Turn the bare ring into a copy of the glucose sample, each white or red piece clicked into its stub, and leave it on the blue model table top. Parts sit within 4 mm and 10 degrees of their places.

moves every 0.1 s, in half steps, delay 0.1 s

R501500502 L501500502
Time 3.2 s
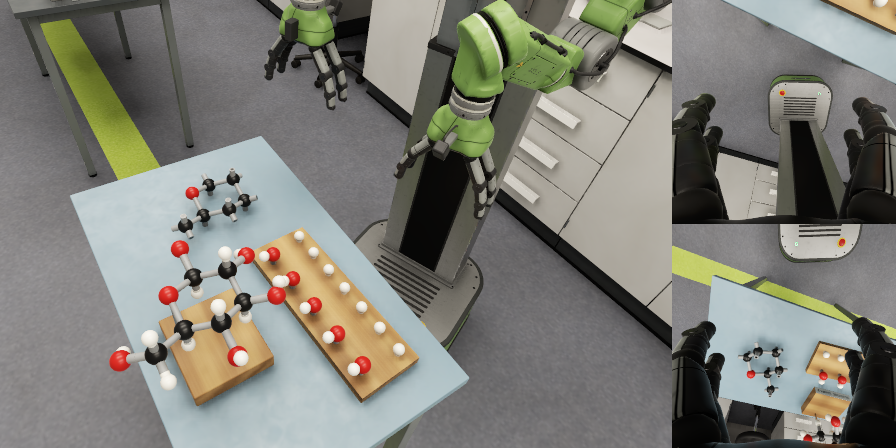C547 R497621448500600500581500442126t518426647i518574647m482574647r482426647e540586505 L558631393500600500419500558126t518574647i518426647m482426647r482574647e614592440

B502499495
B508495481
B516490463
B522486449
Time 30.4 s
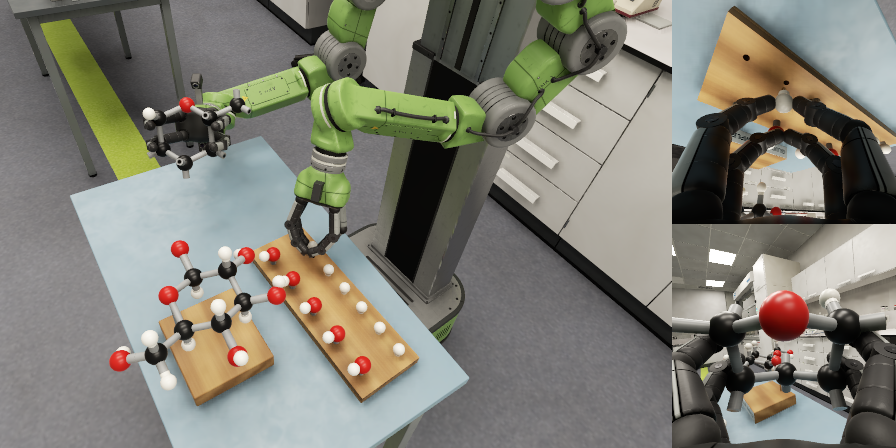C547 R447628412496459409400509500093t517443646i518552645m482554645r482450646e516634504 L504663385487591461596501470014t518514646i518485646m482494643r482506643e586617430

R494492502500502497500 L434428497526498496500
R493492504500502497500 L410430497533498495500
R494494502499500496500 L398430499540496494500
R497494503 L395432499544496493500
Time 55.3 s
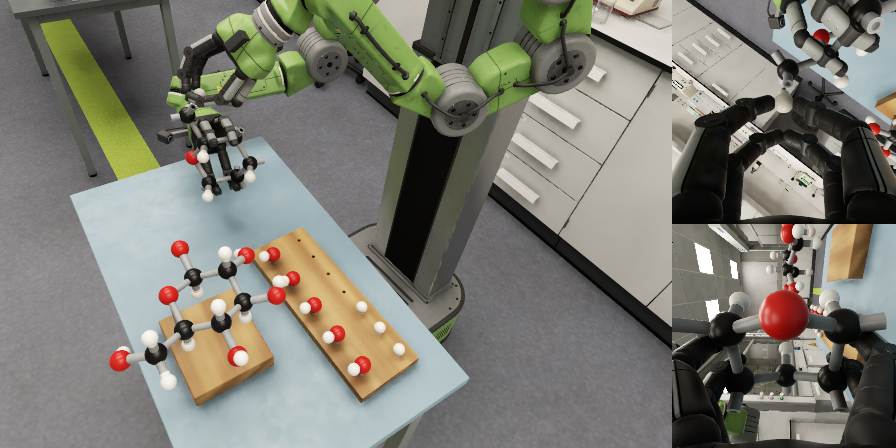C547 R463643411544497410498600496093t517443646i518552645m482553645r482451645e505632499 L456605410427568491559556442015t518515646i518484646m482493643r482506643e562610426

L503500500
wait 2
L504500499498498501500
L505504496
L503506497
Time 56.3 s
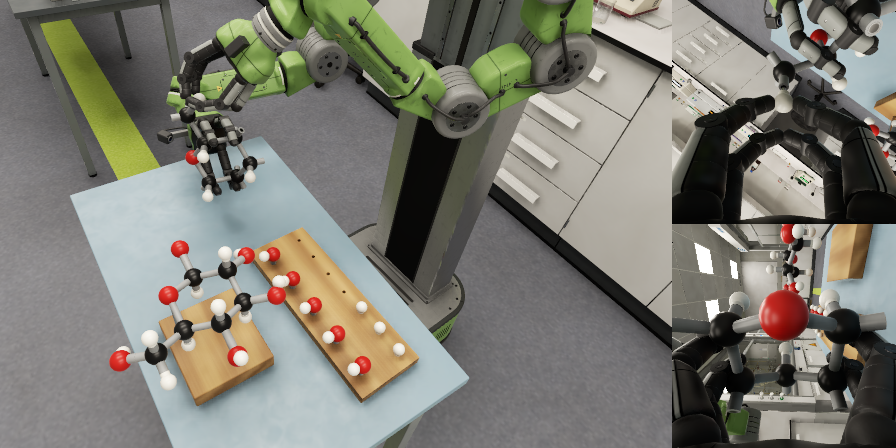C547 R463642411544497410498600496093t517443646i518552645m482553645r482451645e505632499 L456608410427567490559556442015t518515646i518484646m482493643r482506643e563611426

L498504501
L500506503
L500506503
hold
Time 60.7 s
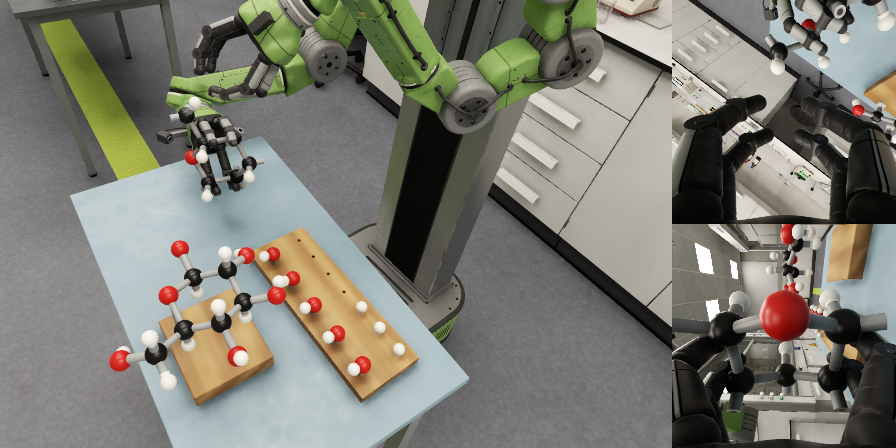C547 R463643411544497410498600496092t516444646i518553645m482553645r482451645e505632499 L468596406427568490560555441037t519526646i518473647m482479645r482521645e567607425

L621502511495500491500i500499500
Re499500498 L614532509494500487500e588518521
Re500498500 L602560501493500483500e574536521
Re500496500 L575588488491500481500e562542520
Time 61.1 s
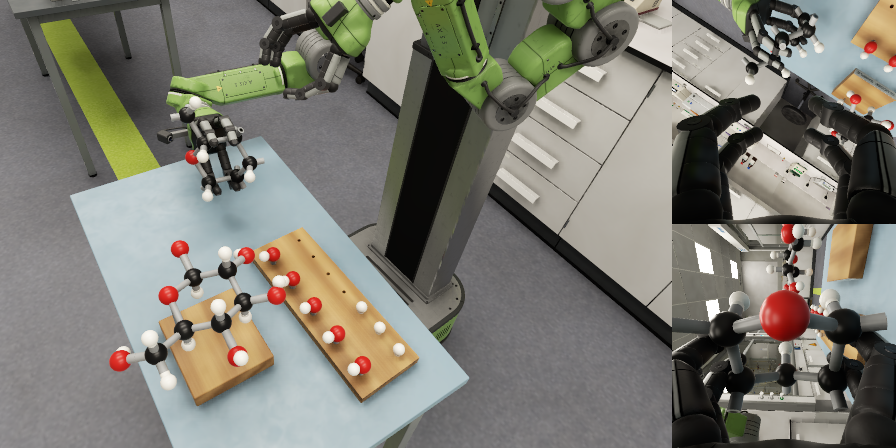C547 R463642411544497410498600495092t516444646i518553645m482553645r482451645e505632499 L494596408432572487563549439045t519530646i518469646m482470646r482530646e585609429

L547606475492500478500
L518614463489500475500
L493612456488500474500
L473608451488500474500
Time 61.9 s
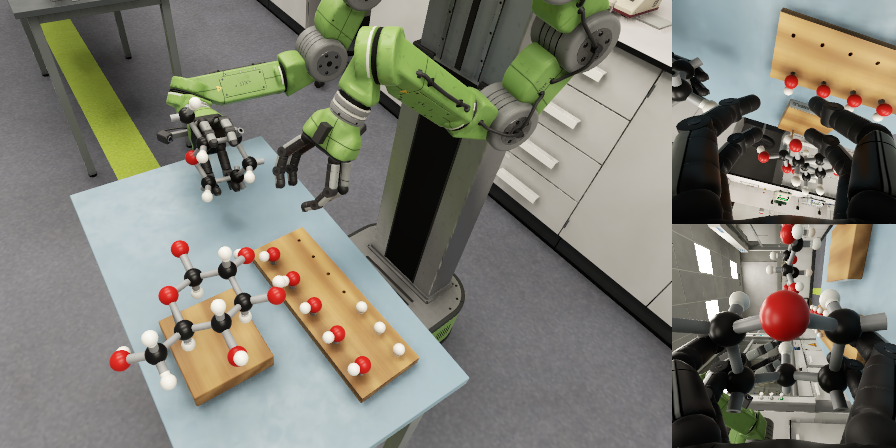C547 R463643411544497410498600496092t516444646i518553645m482553645r482451645e505631499 L497641391460588475573514434045t519531646i518469646m482470646r482530646e587621430

L452566460490500485500
Rt502534499i499450493m499450493r499546493 L464550473493500492500
Ri499450493m499450493r499546493 L477536483496500495500
Ri499450493m499449493r499546493 L491518492
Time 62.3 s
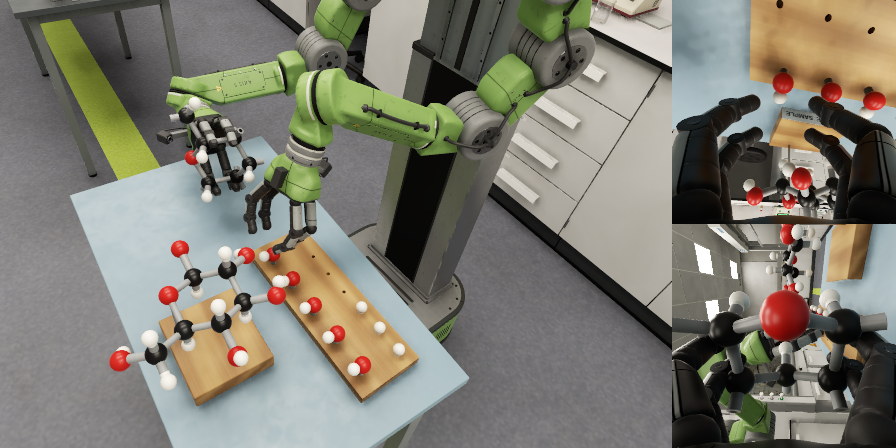C547 R463643411544497410498600496092t516444646i518553645m482553645r482451645e505632499 L487657382471591470574501433045t519531646i518469646m482470646r482530646e575623426

Ri499450493m499449493r499546493 L499504498
Ri499450493m499449493r499546493
Ri499450493m499449493r499546493
Ri499450493m499449493r499546493 L500504500t500498500i500502500m500502500r500498500
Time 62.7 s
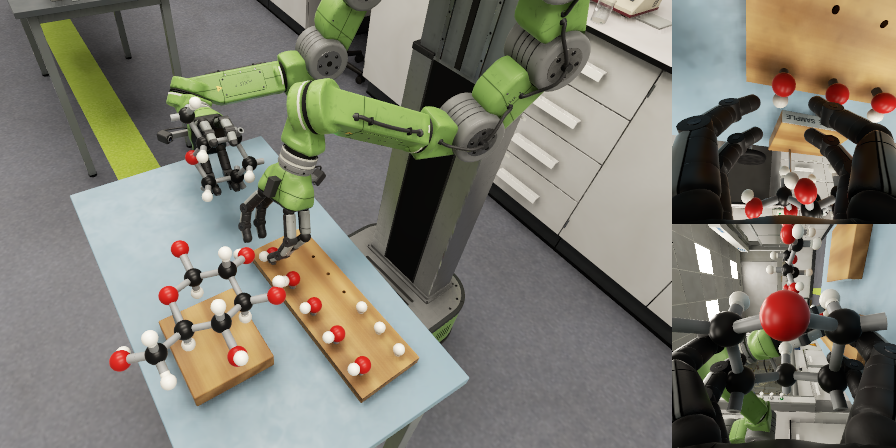C547 R463643411544497410498600496093t516444646i518553645m482553645r482451645e505632499 L486659381472591469574500433045t519531646i518469646m482470646r482530646e573623425

Ri499450493m499449493r499546493 L498524501t500492500i500508500m500508500r500493500
Ri499450493m499449493r499546493 L498540501t500489500i500512500m500511500r500489500
Ri498450493m498449493r498546493 L501530502t500489500i500512500m500511500r500489500
Ri498450493m498449493r498546493 L501512502t500490500i500511500m500511500r500489500
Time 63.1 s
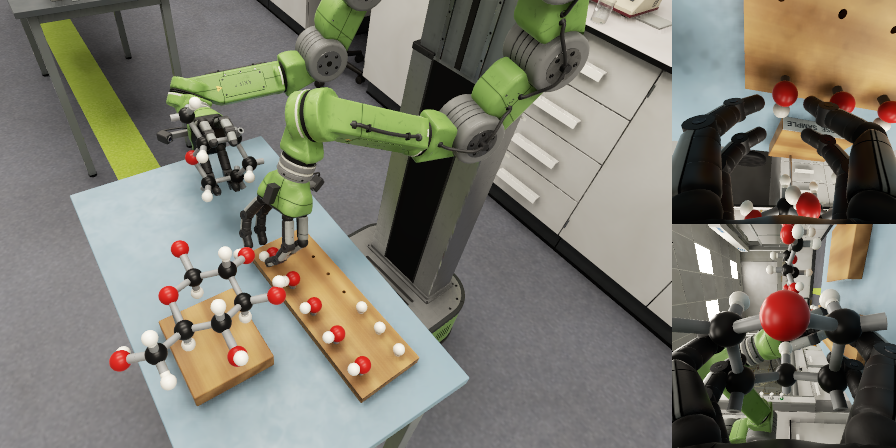C547 R463643411544497410498600496093t516444646i518553645m482553645r482451645e505632499 L485664381472591469574500433032t519524646i518476646m482476646r482524646e573624426

Ri498450493m498449493r498546493 Lt500498499i500504499m500504499r500497499
Ri498450493m498449493r498546493 Lt500495498i500508497m500506498r500494498
Ri498450493m498449493r498546493 Lt500492496i500512495m500508496r500492496
Ri498450493m498449493r498546493
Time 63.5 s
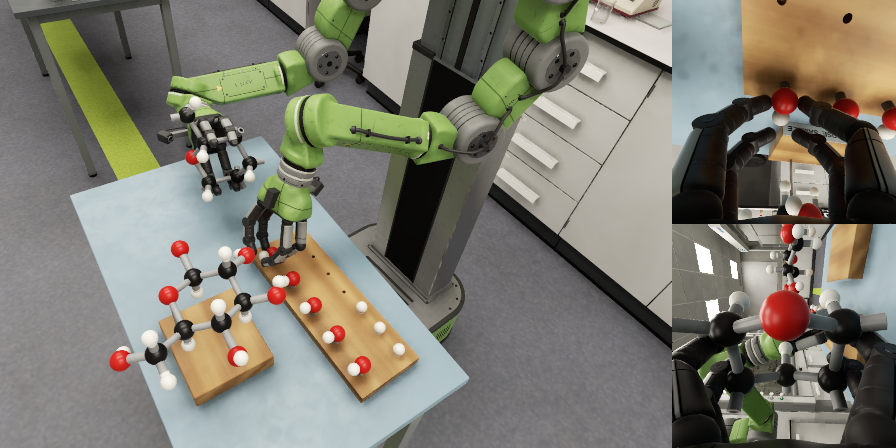C547 R463643411544497410498600496093t516444646i518553645m482553645r482451645e505631499 L485666381472591469574500433023t519520646i518481647m482485645r482516645e574625426

Rt503534499i498450493m498449493r498546493 Lt500489497i500513496m500507498r500493498
Ri498450493m498449493r498546493 Lt500490497
Ri498450493m498449493r498546493 Lr500498500
R500498500i498450493m498450493r498546493 L503496500
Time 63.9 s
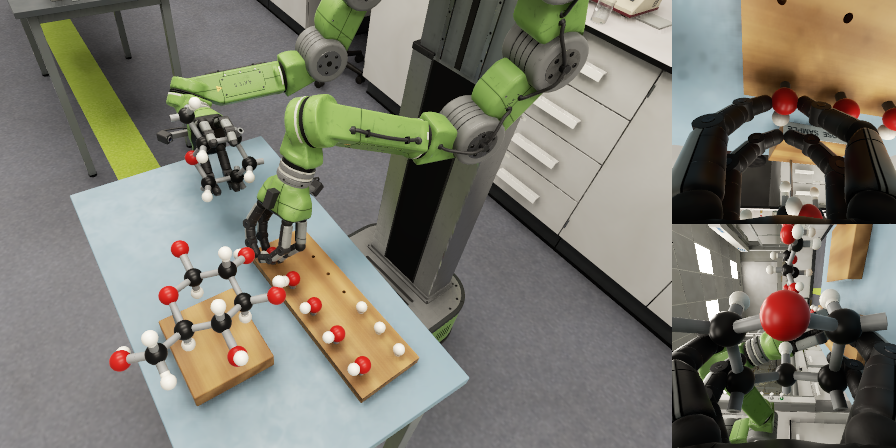C547 R463643411544497410498600496093t517444646i518553645m482553645r482451645e505631499 L485666381472591469574500433021t518519646i518481646m482493643r482507643e574625426

Ri498450493m498450493r498546493 L503492500
R497498500i498450493m498449493r498546493 L501480502
R497496500498500501500i498450493m498449493r498546493 L501466502500498503500
R497496500i498450493m498449493r498546493 L504448505502498506500
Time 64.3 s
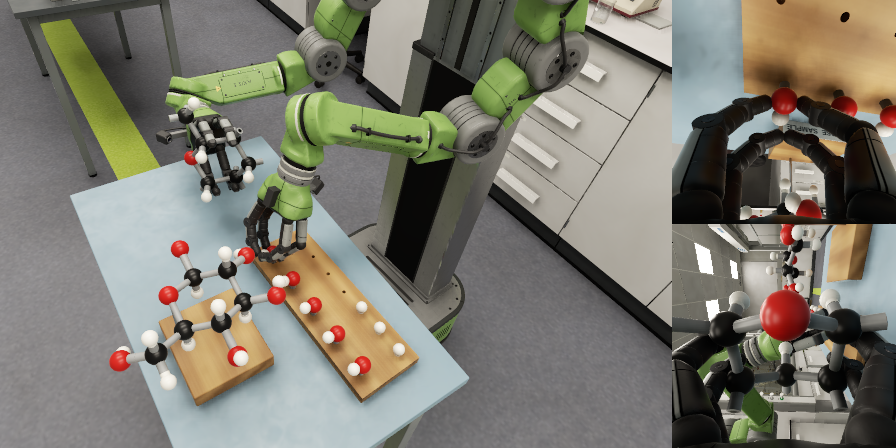C547 R463643411544497410498600496093t517444646i518553645m482553645r482451645e504631499 L485664381472591469574500433021t518518646i518481647m482493643r482508643e574625426

R497496500i498450493m498450493r498546493 L508432509504500510500
R498496501498500501500i498450493m498450493r498546493 L514418519508498515500
R498498501i498450493m498449493r498546493 L519410534513498521500
Ri498450493m498449493r498546493 L521404548514498525500e532486509
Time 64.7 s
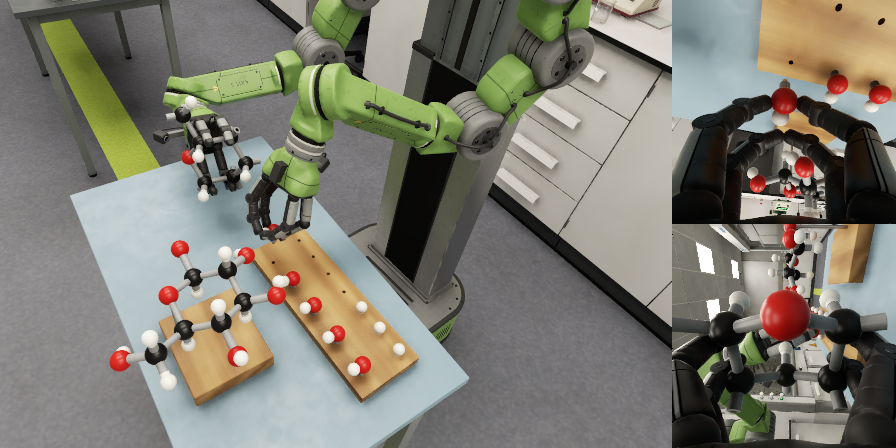C547 R462642411544496410498600494093t517444646i518553645m482553645r482451645e503631498 L486650383465589471575508434021t518518646i518481647m482493643r482508643e575623426

Ri498450493m498449493r498546493 L520404557514496528500e535488512
R503498500500500500500i498450493m498450493r498546493 L514406565516496531500e532492509
Ri498450493m498450493r498546493 L505410567516498531500e524498506
Ri498450493m498449493r498546493 L491416569515498529500e507496502
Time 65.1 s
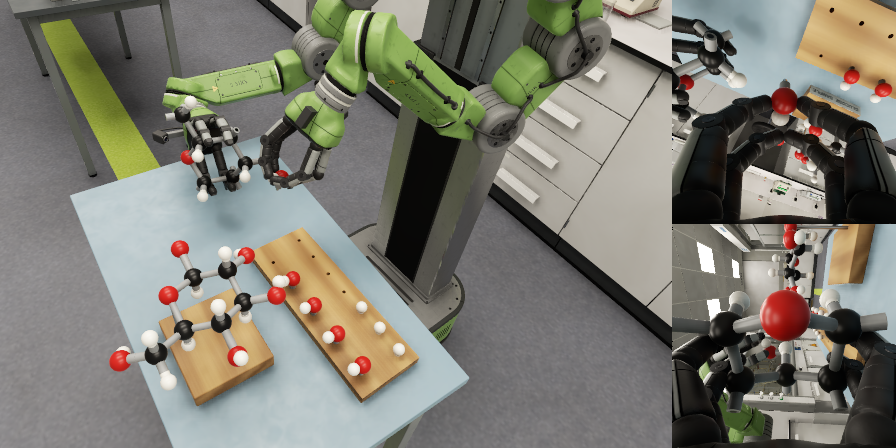C547 R461642411544496410498600494093t517444646i518553645m482553645r482451645e503631498 L489628395447582479572531438021t518518646i518481647m482493643r482508643e583620429

Ri498450493m498449493r498546493 L473424566515498527500
Ri498450493m498449493r498546493 L454448551513498521500
Ri498450493m498450493r498546493 L444474533509500516500
Ri498450493m498450493r498546493 L452500518506500510500
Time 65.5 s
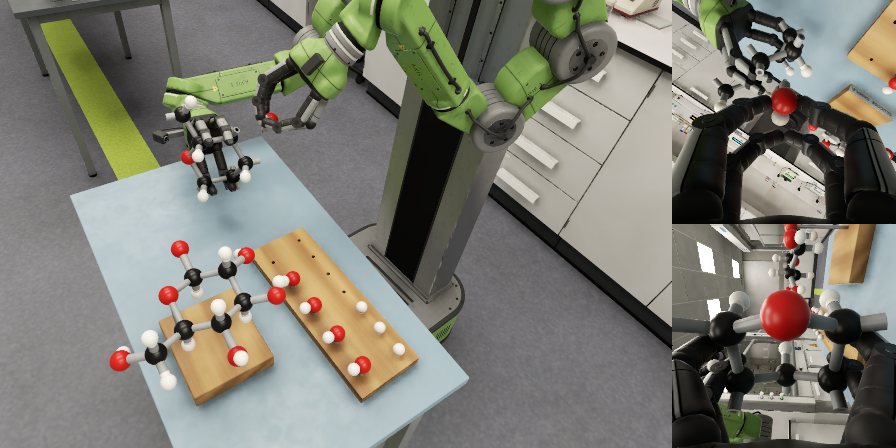C547 R461642411544496410498600494093t517444646i518553645m482553645r482451645e503631498 L483613409432572485565550443021t518518646i518481647m482493643r482508643e581620428

Ri498450493m498449493r498546493 L468516509504500507500
Ri498450493m498449493r498546493 L487514503
Ri498450493m498449493r498546493
Ri498450493m498449493r498546493
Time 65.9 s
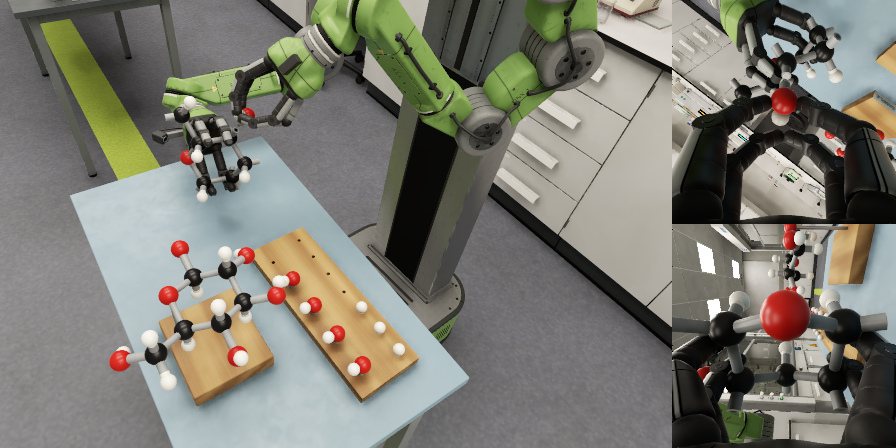C547 R461642411544496410498600494093t517444646i518553645m482553645r482451645e503631498 L475614411428569487563555445021t518518646i518481647m482493643r482508643e577622428

Ri498450493m498450493r498546493
Ri498450493m498450493r498546493 L501502502
Ri498450493m498449493r498546493 L500504500498500501500
Ri499450493m499449493r498546493 L500506497
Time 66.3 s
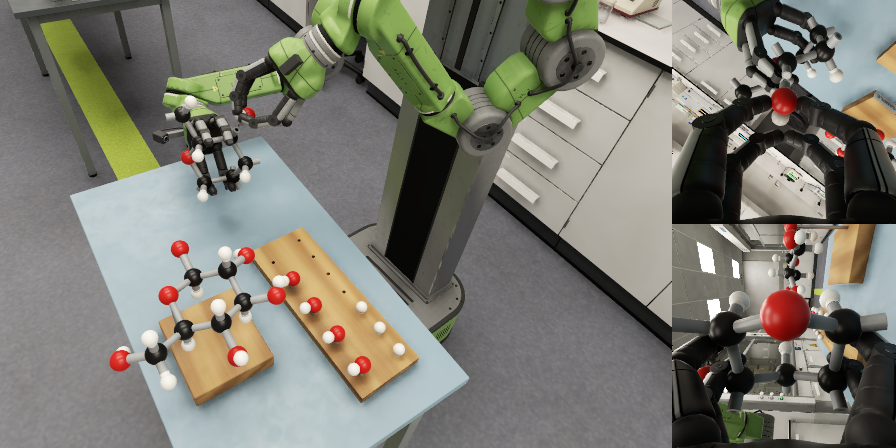C547 R461642411544496410498600494093t517444646i518553645m482553645r482451645e503631498 L475614411428568487563555445021t518518646i518481647m482493643r482508643e577622428

Ri499451493m499449493r499546493 L502506499498498501500
Ri499451493m499449493r499546493 L500504500
Ri499450493m499449493r499546493 L497504503
Ri499450493m499449493r499546493 L497506503
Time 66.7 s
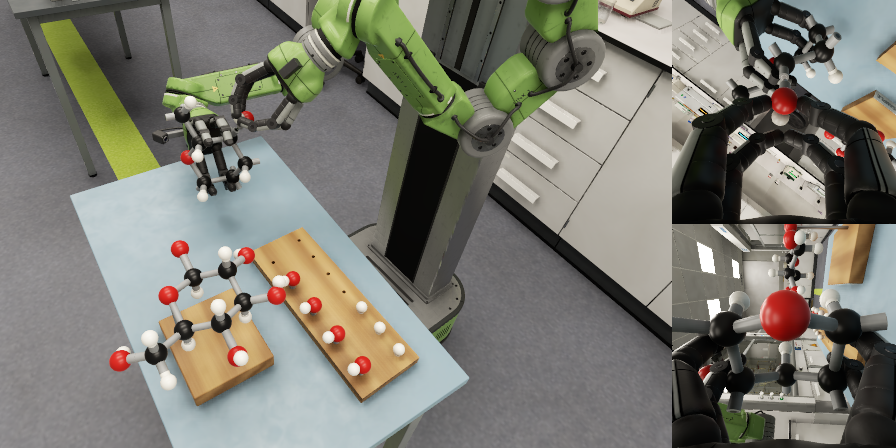C547 R461642411544496410498600494093t517444646i518553645m482553645r482451645e503631498 L474616411428568486563555445021t518518646i518481647m482493643r482508643e578623428

R501498502i499450493m499449493r499546493 L498508504
Ri499451493m499449493r499546493 L498506504
Ri499450493m499449493r499546493 L497506503
Ri499450493m499449493r499546493 L498504501
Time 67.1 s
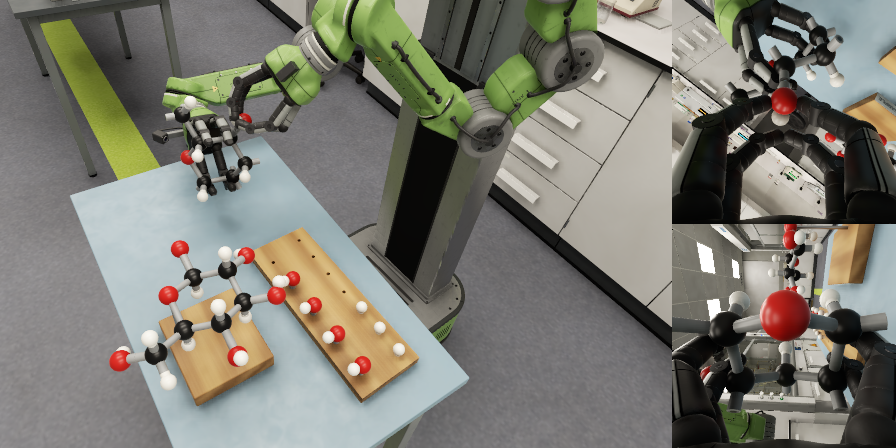C547 R461642411544496410498600494093t517444646i518553645m482553645r482451645e503631498 L473617411428568486563555445021t519518646i518481647m482493643r482508643e578623428

Ri499450493m499449493r499546493
Ri499450493m499449493r499546493
Ri499450493m499449493r499546493
Ri499451493m499449493r499546493
Ri499451493m499449493r499546493 L501500502t500488496i500518493m500505498r500495498
Ri499450493m499449493r499546493 L500504503t500478490i500532484m500518490r500482490
Ri499450493m499449493r499546493 L498506501t500468483i500544472m500530479r500470479
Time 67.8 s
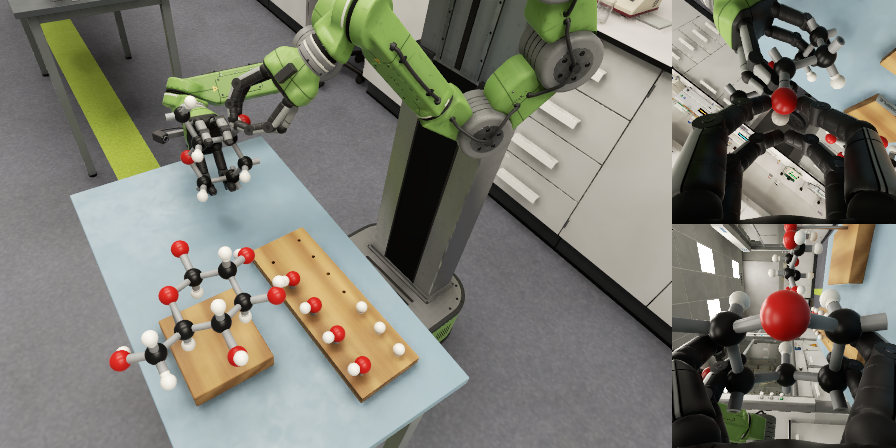C547 R461642411544496410498600494093t517444646i518553645m482553645r482451645e503631498 L473618412428568486563555445021t519518646i518481646m482494643r482507643e578623428

Ri499450493m499449493r499546493 L497508503t500468482i500544472m500529479
Ri499450493m499449493r499546493 L495512504t500467482i500545471m500529479r500470479
Ri499450493m499449493r499546493 L494516505
Ri499450493m499449493r499546493 L491518505r500471480
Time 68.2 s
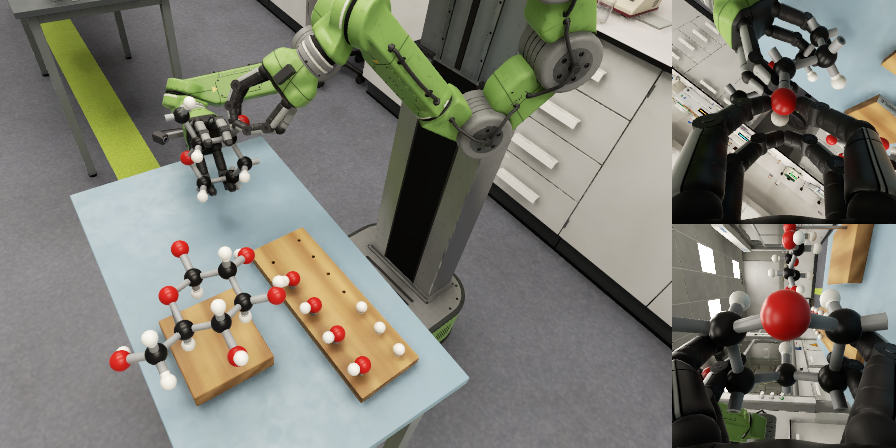C547 R461643411544495410499600494093t518444646i518553645m482554645r482451645e503631498 L472619412428568486562555445019t518517646i518482646m482496641r482505641e578623428

Ri499450493m499449493r499546493 L491520505
L491520505
L493520504
hold
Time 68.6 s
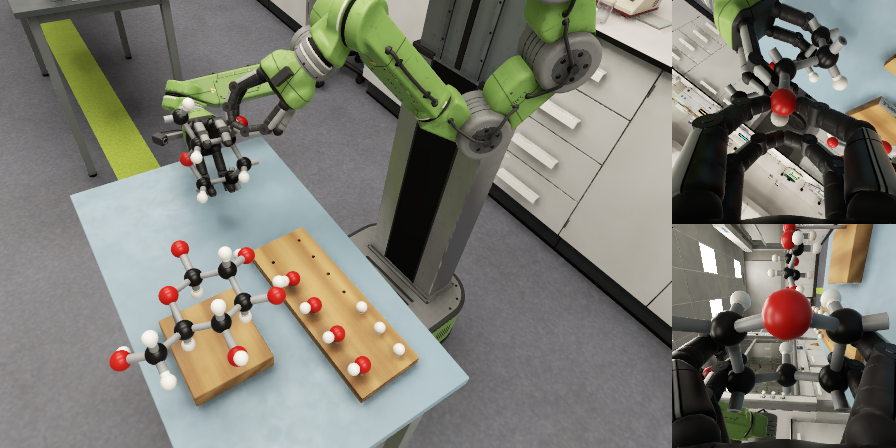C547 R461643412545494411500600493092t518445646i518554645m482554645r482452646e502631498 L471620412428567486562555445019t518517645i518481646m482496641r482505641e578624428

hold
L498510501
L504504499
L506498498
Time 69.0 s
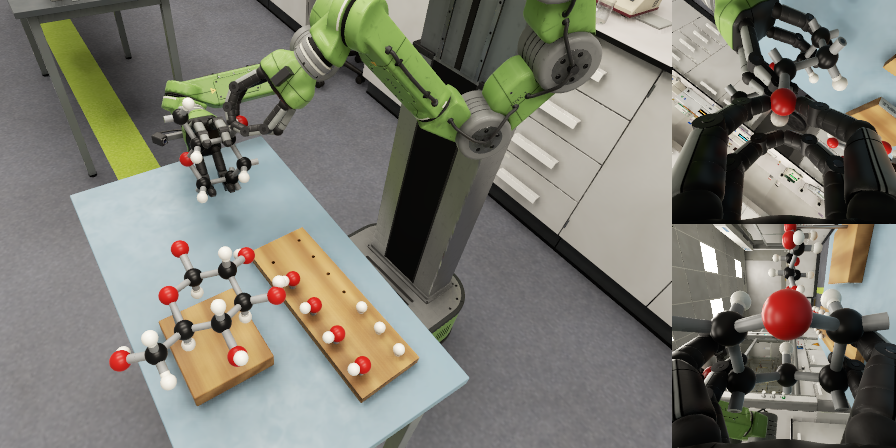C547 R461643412545494411499600493092t518445646i518554645m482554645r482452646e502631498 L472619412428568486562555445019t518516645i518481646m482496641r482505641e578624428

L507494496
L507494496
L506492498
L506494500
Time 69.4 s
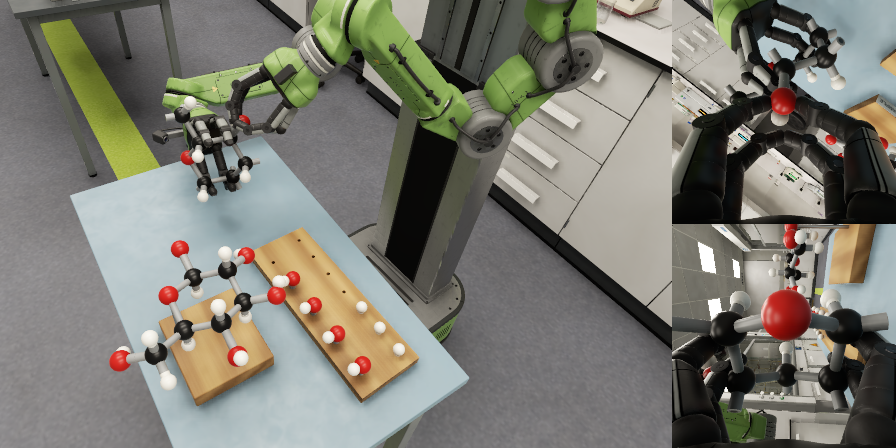C547 R461642411544495411498600494093t518445646i518553645m482554645r482452646e503631498 L473618412428568486563555445019t519517646i518482646m482496641r482505641e578623428

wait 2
L503498500t500475488i500536481m500523486r500477486
Lt500491497i500514496m500508496r500492496
Lt500501500i500500501m500500501r500500501
L506494500t500501500i500499500m500499500r500501500
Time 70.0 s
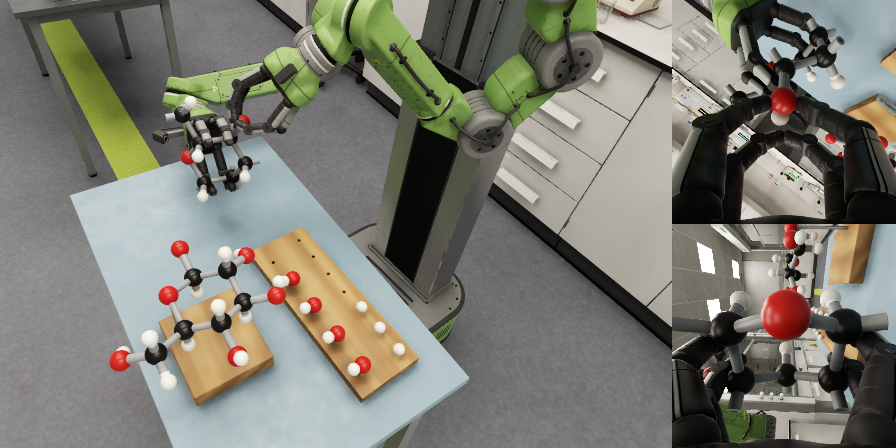C547 R461642411544496410498600494093t517445646i518553645m482554645r482451646e503631498 L473618411428568486562555445021t519518646i518481647m482495642r482506642e578623428

L514482495499502498500t500501499i500499499m500499499r500501499
L528472489496502495500t500502499i500498499m500499499r500501499
L553482488494506487500t500506500i500494500m500490501r500510501
L576502487489510478500t500512501i500489501m500481504r500518504
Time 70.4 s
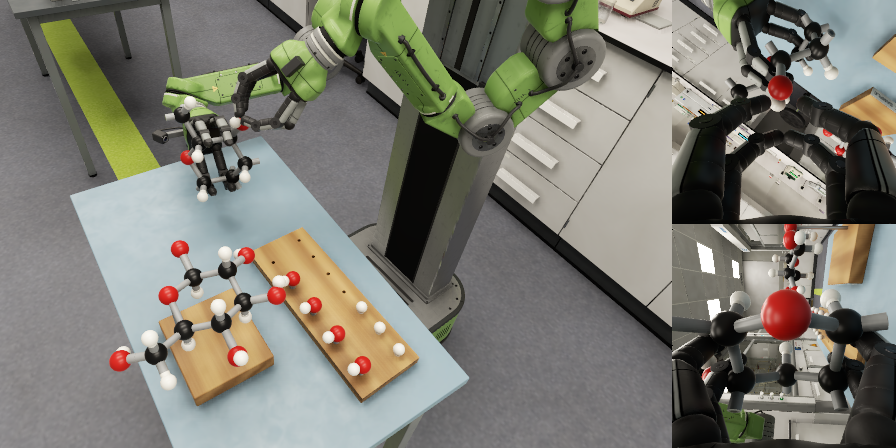C547 R461642411544496410498600494093t517445646i518553645m482554645r482452646e503631498 L477614410429569486563552443025t519520645i518479646m482493642r482508642e578622428

L589532480482512470500i500491500m500480504r500519504
L590558472480514465500m500485503r500514503
Re500502500 L575578458478516463500m500492501r500508501e550486515
L556590443480514465500i500499500e533492514
